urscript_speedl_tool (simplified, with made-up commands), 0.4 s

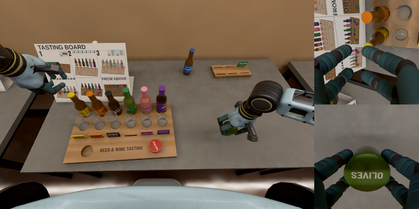R 293 523 219, 0 100 0, -100 0 -1, 35, tips 19 -25 130, 19 26 131, -19 26 131, -19 -25 131. L -329 342 299, 0 92 39, 0 39 -92, 12, tips 19 1 128, 19 -27 131, -19 -27 131, -19 0 125. Base. Head 0 57. Camera 1467, 0 84 54, 100 0 0

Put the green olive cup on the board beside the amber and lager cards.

right: speedl(in_tool([0.001, 0.000, 0.000, -0.01, 0.00, 0.00]), a=5)
right: rq_move(209)
right: set_thumb([0.000, 0.000, 0.000])
right: set_index([0.000, 0.000, 0.000])
right: set_middle([0.000, 0.000, 0.000])
right: set_ring([0.000, 0.000, 0.000])
left: speedl(in_tool([0.001, 0.000, -0.001, 0.00, 0.00, 0.00]), a=5)
left: rq_move(226)
left: set_thumb([0.000, 0.000, 0.000])
left: set_index([0.000, 0.000, 0.000])
left: set_middle([0.000, 0.000, 0.000])
left: set_ring([0.000, 0.000, 0.000])
set_base([-0.042, 0.140, 0.007])
set_head([0.00, 0.00])
